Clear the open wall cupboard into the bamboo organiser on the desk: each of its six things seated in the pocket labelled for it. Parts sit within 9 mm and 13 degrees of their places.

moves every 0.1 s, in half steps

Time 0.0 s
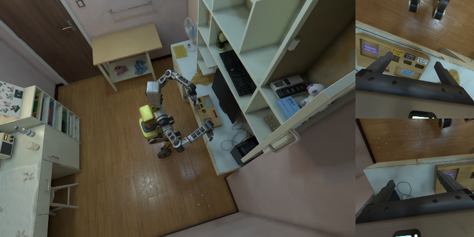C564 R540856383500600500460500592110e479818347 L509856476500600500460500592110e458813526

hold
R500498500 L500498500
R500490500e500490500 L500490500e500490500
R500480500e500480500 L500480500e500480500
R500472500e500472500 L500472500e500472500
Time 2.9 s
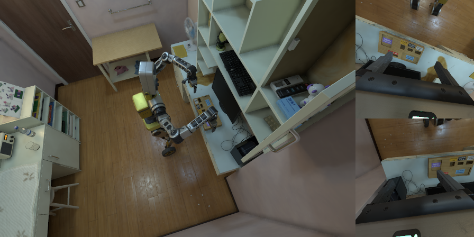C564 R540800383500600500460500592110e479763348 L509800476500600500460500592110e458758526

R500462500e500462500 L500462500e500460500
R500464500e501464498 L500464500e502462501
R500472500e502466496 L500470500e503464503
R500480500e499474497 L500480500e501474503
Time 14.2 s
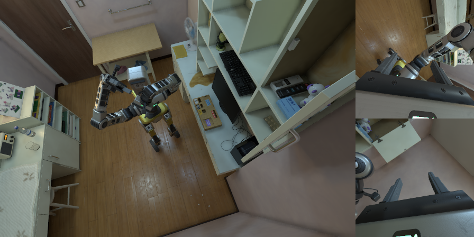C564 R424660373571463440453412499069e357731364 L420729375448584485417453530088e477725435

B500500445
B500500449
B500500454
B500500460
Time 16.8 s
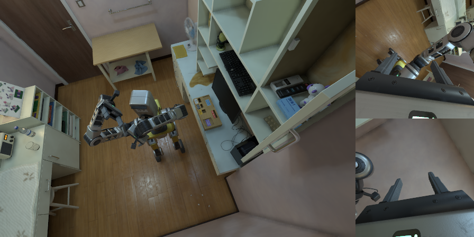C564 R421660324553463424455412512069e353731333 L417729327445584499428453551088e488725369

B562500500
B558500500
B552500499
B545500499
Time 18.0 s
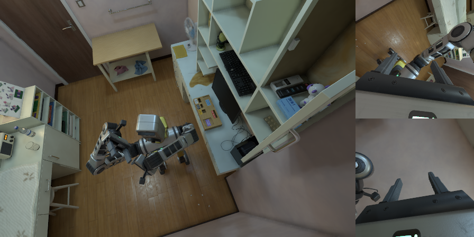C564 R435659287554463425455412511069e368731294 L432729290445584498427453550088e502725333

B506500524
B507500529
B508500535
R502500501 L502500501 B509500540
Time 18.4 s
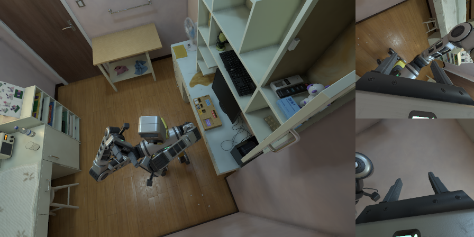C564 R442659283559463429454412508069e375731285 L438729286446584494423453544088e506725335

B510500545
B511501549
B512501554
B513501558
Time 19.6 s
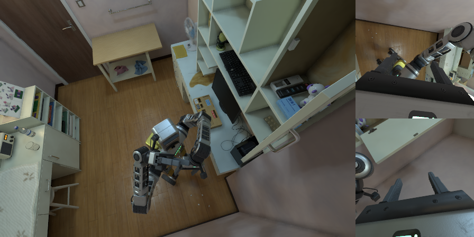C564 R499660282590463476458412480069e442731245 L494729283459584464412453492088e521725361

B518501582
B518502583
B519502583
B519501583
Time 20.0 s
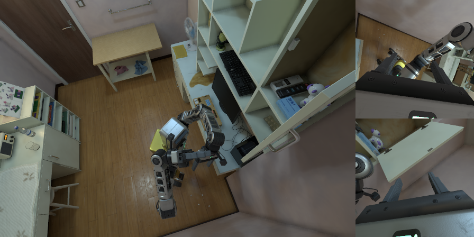C564 R521660292593463500465412470069e476731242 L517729291469584455417453470088e523725374

B518501583
B518502582
B518502581
B517501580
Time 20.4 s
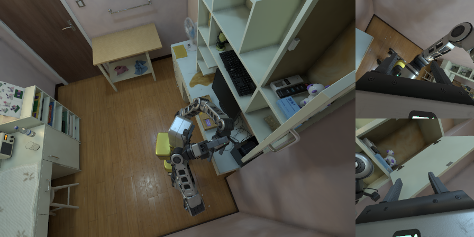C564 R540660308590463523473412462069e509731247 L536729306482584448427453450088e521725387

B517501578
B517501575
B516501572
B515501570
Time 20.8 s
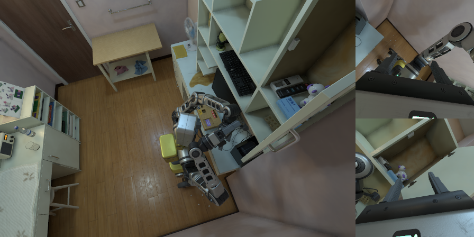C564 R554660325582463544483412456069e537731259 L550729322494584446441453434088e516725398

B515501566
B514501562
B513501559
B512500555
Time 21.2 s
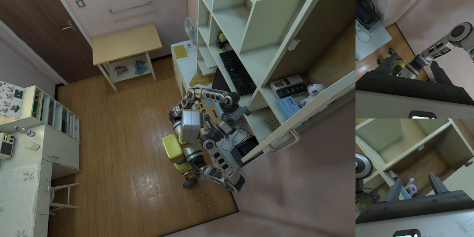C564 R562660342572463559492412454069e558731274 L559729339505584445456453424088e510725406

B511500550
B510501545
B509501541
B508500536
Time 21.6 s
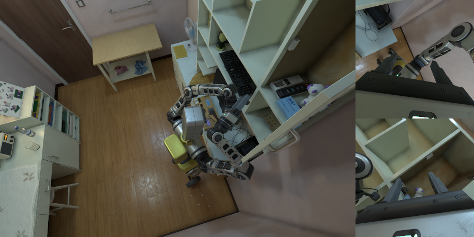C564 R565660356562463569499412453069e572731288 L563729352513584447467453418088e505725411

B506500530
L502500496 B505500524
R499500497 B504500519
B503500514
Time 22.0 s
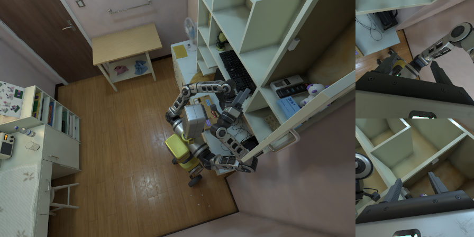C564 R566660363557463573503412453069e578731296 L564729359517584448474453416088e502725413

R501500498 B502500508
hold
L499500497
hold
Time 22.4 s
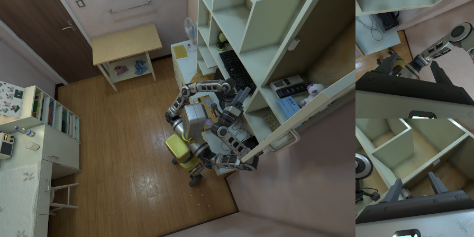C564 R566660364556463574503412453069e579731297 L564729360518584448475453415088e502725414

hold
hold
R525504478491510505500
R549508459481522507500
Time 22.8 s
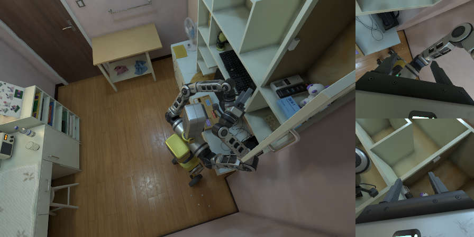C564 R568660362559466573503410456069e579731296 L564729360518584448475453415088e502725414

R556514453479526508500
R554518458479528508500
R549522463480528506500
R547528469480528506500
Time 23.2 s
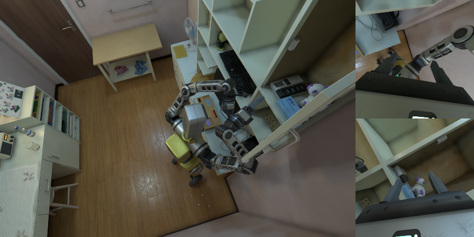C564 R581665352576482562500404472069e577731293 L564729360518584448475453415088e502725414

R544532471481528507500
R541536477482528505500
R537542481480530504500
R535546485480530504500
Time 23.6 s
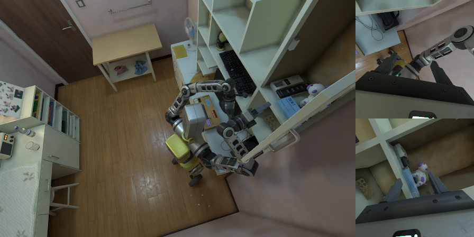C564 R590673347589493545499401487069e577731291 L564729360518584448475453415088e502725414

R539548487481528503500
R547548488483528503500
R555542494486524502500
R557534499490516502500
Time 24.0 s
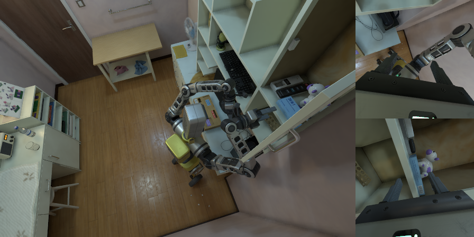C564 R600682345596499529499400498069e579734290 L564729360518584448475453415088e502725414

R537520501495508502500
R511506500
hold
hold
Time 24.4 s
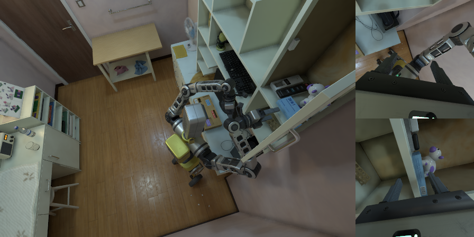C564 R604685345597500526500400500069e581735289 L564729360518584448475453415088e502725414

R500500500
hold
R514500504500498504500
R537500510498498510500
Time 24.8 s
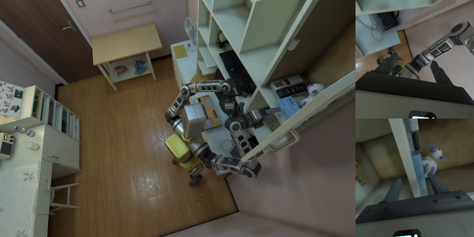C564 R607685346596503527503400500069e581736290 L564729360518584448475453415088e502725414

R553502515496498514500
R554504516496498514500
R543508513498498510500
R524512506
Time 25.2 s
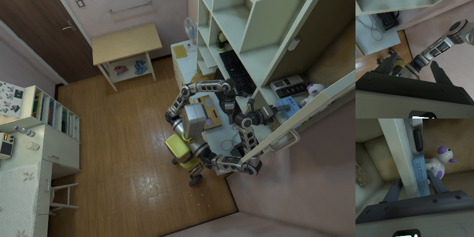C564 R617686349595512528512401503069e583736293 L564729360518584448475453415088e502725414

R501512498499494502500
R477506492500486500500
R466504489500482500500
R460504486499480502500
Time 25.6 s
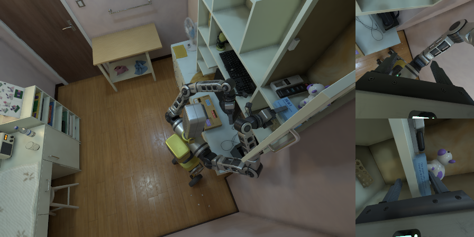C564 R612687347592511538510401504070e584738290 L564729360518584448475453415088e502725414

R460504486499480502500
R459504488499480502500
R469492491502484495500
R485468495507492484500
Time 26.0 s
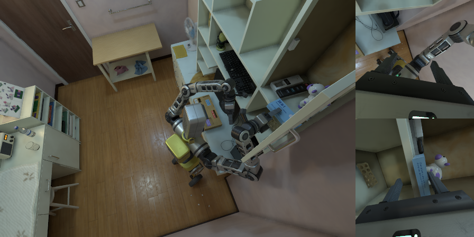C564 R605685345587507549507400503069e584740286 L564729360518584448475453415088e502725414

R495462498510498483500
R498480499505500489500
R500496500502500496500
hold
R500500500
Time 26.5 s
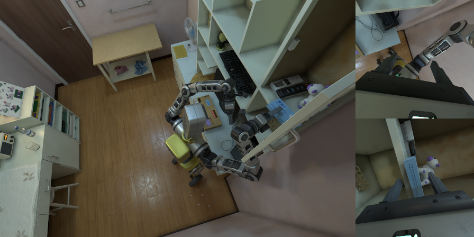C564 R605681345587500550500400500069e584740286 L564729360518584448475453415088e502725414

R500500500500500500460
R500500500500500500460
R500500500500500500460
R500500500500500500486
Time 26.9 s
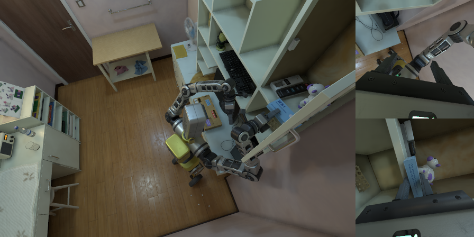C564 R605681345587500550500400500027e584740286 L564729360518584448475453415088e502725414

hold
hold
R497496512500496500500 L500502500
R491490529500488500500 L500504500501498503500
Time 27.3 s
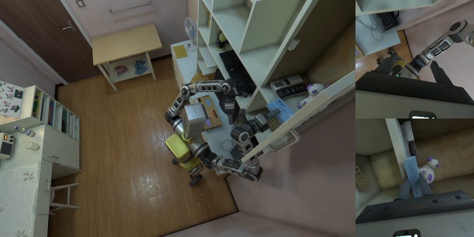C564 R605681346586500551500400499024e584740286 L564729360518584448475453415088e502725414

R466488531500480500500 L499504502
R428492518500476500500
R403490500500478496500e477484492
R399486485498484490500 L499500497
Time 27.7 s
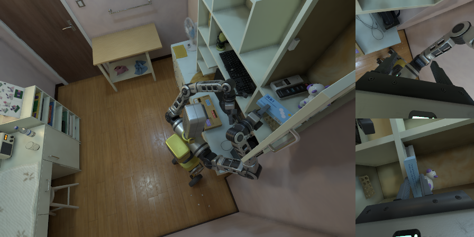C564 R591678350577499564499400499025e582737287 L564730360517584449476453415088e502725414

R426480484496490480500
R468472494493498471500
R497482497490502469500
R504510491483498470500
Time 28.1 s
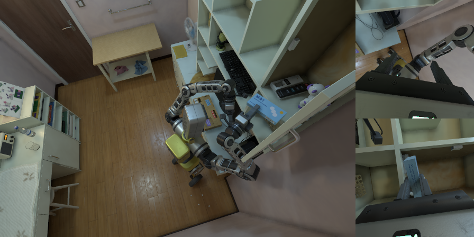C564 R581674348573488567480402505024e579736285 L564730360517584449476453415088e502725414

R498546479479490479500 L500500500
R489580471475484493500
R481600469472482505500
R478606470474482510500
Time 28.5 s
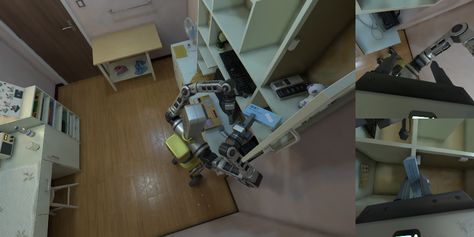C564 R579689342565496576471406520024e585746277 L564730360517584449476453415088e502725414

R476606471473480512500e509552456
R473606472474480515500
R471606476473480516500
R468606483473478516500
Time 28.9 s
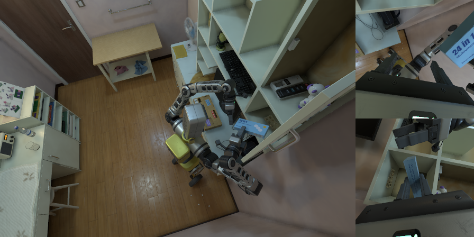C564 R573713336552518583476409534024e587758268 L564730360517584449476453415088e502726414

R463606494475478517500
R459602508477478518500
R452592529478476519500e500528485
R447578551482474520500
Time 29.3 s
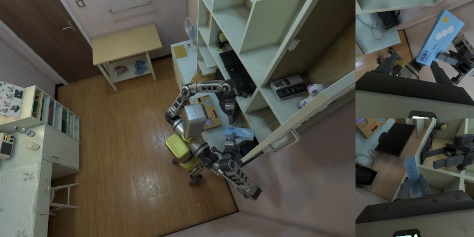C564 R564736338534538586480413546024e587767263 L564730360517584449476453415088e502725414

R448548562486478518500
R455508565490484513500
R468488551494490508500
R488490523
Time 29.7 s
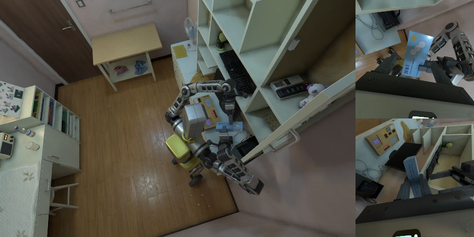C564 R554741351518548586483416551024e590759271 L564730360517584449476453415088e502725414

R498496504
hold
hold
L504522486500500500497
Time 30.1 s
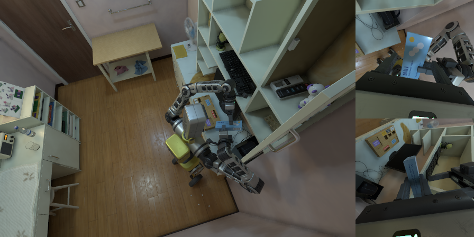C564 R554740352518548586483415551024e590759271 L564730360517584449476453415088e502725414

L506544472502500501500
R501500498 L506544472
L506532481
L503516493
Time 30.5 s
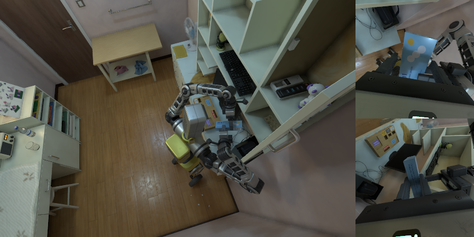C564 R554740351518548586483415551024e590759271 L566739354517585450476454415085e502726415

L501504498
hold
L500500500500500500481
hold
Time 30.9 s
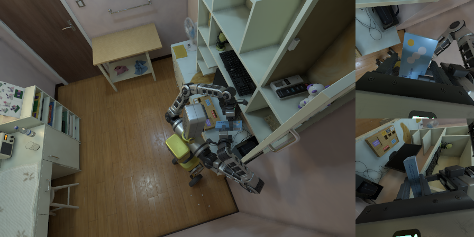C564 R554740351518548586483415551024e590759271 L566739354517585450476454415077e502726415

hold
hold
R500500500500500500520
hold
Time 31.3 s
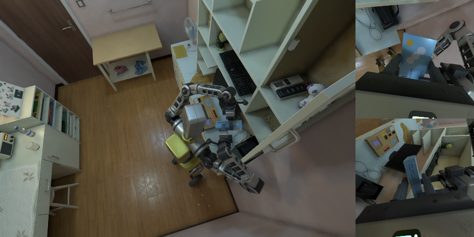C564 R554740352518548586483415551044e590759271 L566739354517585450476454415068e502726415

hold
hold
R499496493 L499500502
R492480464 L496502518500504496500
R487462435 L494508537500508491500
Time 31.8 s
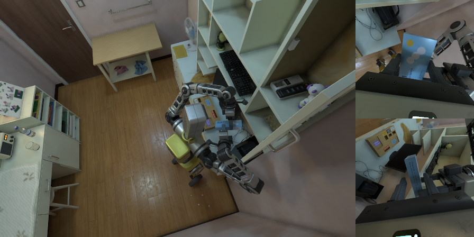C564 R554738348518548586483415551044e589759271 L566740356518584449475454415068e501726417

R493454447507506508500e484496482 L493530554498514486500
R503456473518512514500 L493556565497518483500
R512462497522514519500 L494570567496518480500
R515466511525516522500 L495574564496520480500e469538585
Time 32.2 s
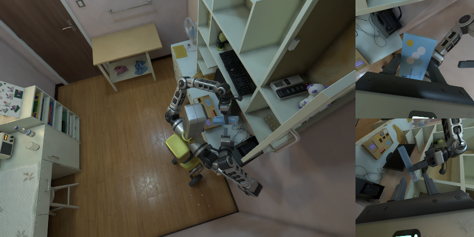C564 R554729341520540589495409542044e587759268 L564750369522581445459456420068e495731436

R517470516525516522500 L497576560497520481500
R517472516526516520500 L496578557499518482500
R519472517526516520500 L495578559500516485500
R519470517526516520500 L494576563502516490500
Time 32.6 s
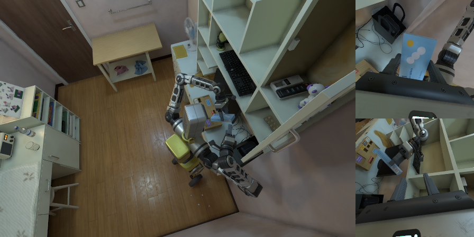C564 R557723344525527593513404525044e587759267 L563765381524577441444461427068e490742452

R521468516526516520500 L495576566505516494500
R523468517526516520497 L494576567509514495500e484540536
R526466516526516520500 L491574568511514496500e482534529
R527464514524516520500 L491574568512514499500
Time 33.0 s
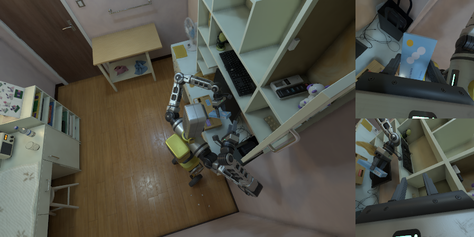C564 R563715348534512593532405500041e587758268 L562784397521579442432469433068e486752461

R528462515526516520500 L492574571514512502500
R531460514526516520500 L491574573517510506500
R532458512525516522500 L491572575519510506500
R534456511525516522497 L490570577521508507500
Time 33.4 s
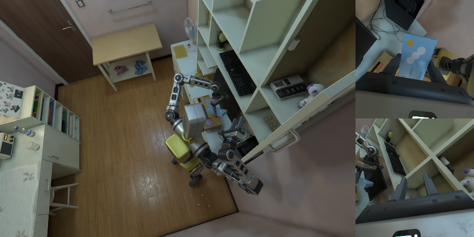C564 R570706351545501589546414478041e587755270 L560801414514586450427475436068e484759465

R536456512526516520500 L490570577520508509500e499512506
R539456511526516520500 L492570577522508510500
R540454509526516520500 L492570577523510508500
R540452509526516520497 L492570577521510507500
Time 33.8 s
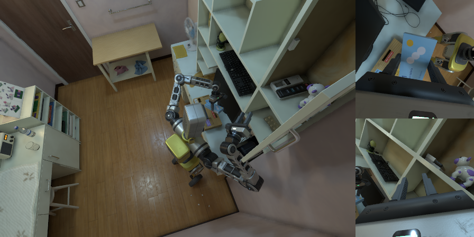C564 R578696354556492582555429456038e587750274 L558817431505593464425480437068e485762467

R540454509524516520500 L490570577519510506500
R540456509524516520500 L492570576519510506500
R538458508526516520500e501476538 L493570574518512504500
R535462509525518522500e501476542 L495572575516514503500e507520503
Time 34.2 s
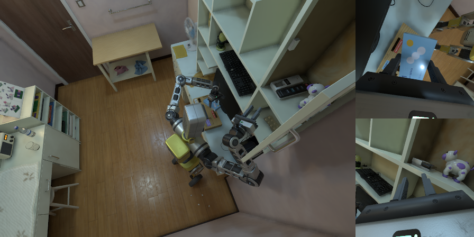C564 R587686355567487573558448437035e586745281 L556833448498597477420485442068e486768468

R533466510525518522500 L495572575514514502500
R530470507523516521497 L496570573515514500500
R526472505523516521500 L497572571514516498500
R525476507523518521500 L499572572512518497500
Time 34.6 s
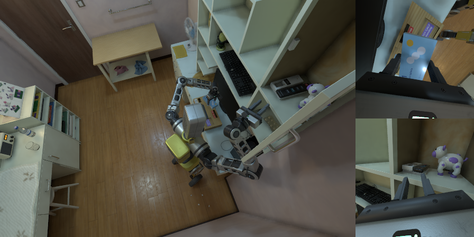C564 R594679357578487561556472422032e584739289 L555849464496599488414491450068e488775469

R523480508523518521500 L499574572510518498500
R521482507523516521500 L500574568508518497500
R519486506522516523500 L502576564507518494500
R517490506522518523500 L502580560507518494500
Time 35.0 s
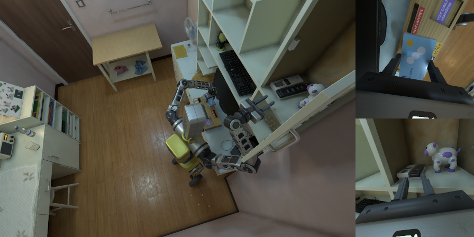C564 R599675359587493548548496412032e581733296 L555866480497600495407495462068e490784470

R516492507522518523500 L500584555508516497500e522546495
R516494507522516523500 L499584546506514496500e521548492
R517496506522516523500 L502578529503510497500e518548488
R519494506522518523500 L502564516503504499500
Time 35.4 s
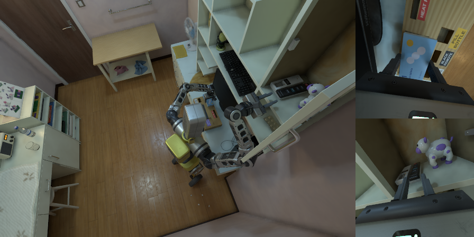C564 R603673360593502535534519408032e577728303 L554884490499600499404499472068e495796468

R524496511522518523500 L501536507
R527498512521516521500
R519498506512510512500 L500498500501500498500
L500498500
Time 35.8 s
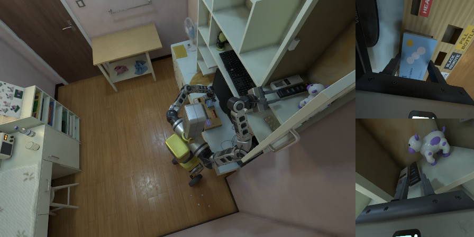C564 R608673363596512526520536409032e573725311 L555889490499600500404499473068e496799467

R501500498500500500500
R500500500
R504500502
R522502505505496504500 L503506499500502500500
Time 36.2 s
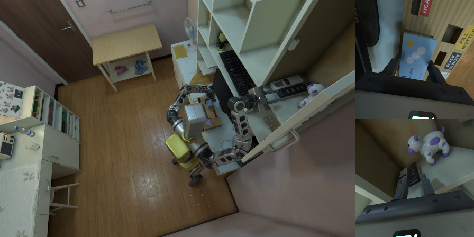C564 R608672363596512526520536409032e573725311 L555889491500600500404500473068e496799468

R540504509507494508500 L505512498500504500500
R548510511506496507500 L504516500
R543516511504498506500 L502514501
R525518507 L500512500
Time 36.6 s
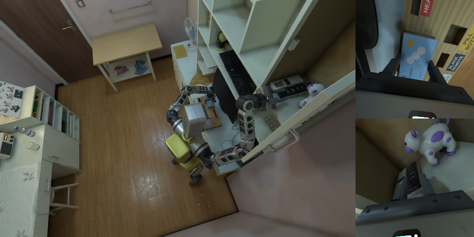C564 R617675365594516529520541411032e576727312 L555892490500600500403499475068e498801467

R510518502 L502510501
R504512495501496498500 L500512500
R505504489500494500500 L500512500
R507504485499494502500 L500508500
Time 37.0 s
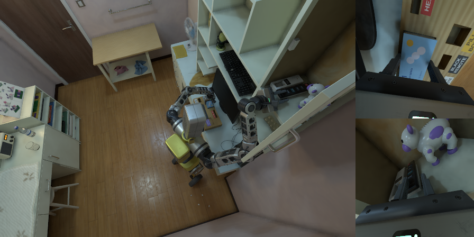C564 R619677364594515532523542412033e579729310 L555895491500600500403500475068e499803466

R508502486499494502500
R508502486499494502500
R508502488498494499500
R505492494495494498500 L500498500
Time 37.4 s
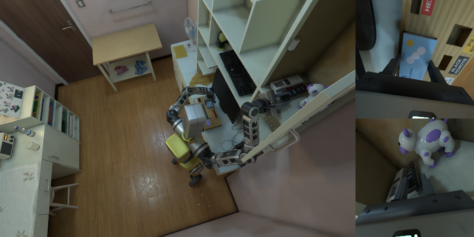C564 R620677362592515536526542413033e581731307 L555895490500600500403500475068e499803466

R502482501490496498508
R495480506482494492500
R494488508473490486509
R497492507470488484500
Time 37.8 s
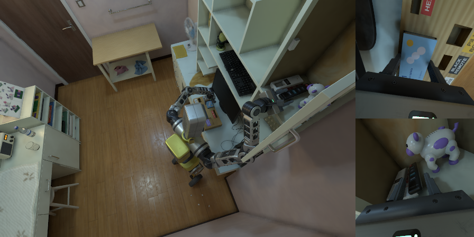C564 R620674362591515539534528410049e579729308 L555895490500600500403500475068e499803466

R497492507470488484508
R493492510470490484500
R496492509473490486500
R498494505484494493500
